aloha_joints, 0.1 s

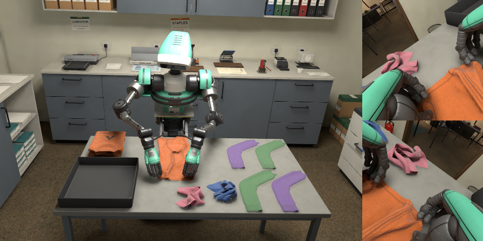R joints 79 28 -71 64 65 -52 28, 693 -102 31, -5 20 -98, 98 20 -1, 22, tips 15 28 124, 21 65 125, 4 65 125, -12 66 121, -28 68 110. L joints 63 9 -36 62 35 -65 18, 693 43 34, -4 -21 -98, -98 21 -1, 21, tips 15 -29 124, 21 -65 125, 4 -65 125, -12 -65 121, -27 -67 109. Torso joints 218. Base. Camera 2068 -86 1012, -90 6 -44, 5 100 3
[1.096, 0.158, -0.623, 1.075, 0.617, -1.141, 0.319, 0.22, 0.015, -0.029, 0.124, 0.021, -0.065, 0.125, 0.004, -0.065, 0.125, -0.012, -0.065, 0.121, -0.027, -0.067, 0.109, 1.373, 0.486, -1.240, 1.120, 1.133, -0.911, 0.482, 0.23, 0.015, 0.028, 0.124, 0.021, 0.065, 0.125, 0.004, 0.065, 0.125, -0.012, 0.066, 0.121, -0.028, 0.068, 0.110, 0.218, 0.000, 0.000, 0.000]

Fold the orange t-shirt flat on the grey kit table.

[1.089, 0.164, -0.626, 1.102, 0.595, -1.153, 0.350, 0.30, 0.015, -0.023, 0.124, 0.021, -0.070, 0.125, 0.004, -0.071, 0.125, -0.012, -0.071, 0.121, -0.027, -0.073, 0.109, 1.376, 0.490, -1.247, 1.143, 1.103, -0.915, 0.528, 0.31, 0.015, 0.023, 0.124, 0.021, 0.071, 0.125, 0.004, 0.070, 0.125, -0.012, 0.071, 0.121, -0.028, 0.073, 0.110, 0.218, 0.000, 0.000, 0.000]
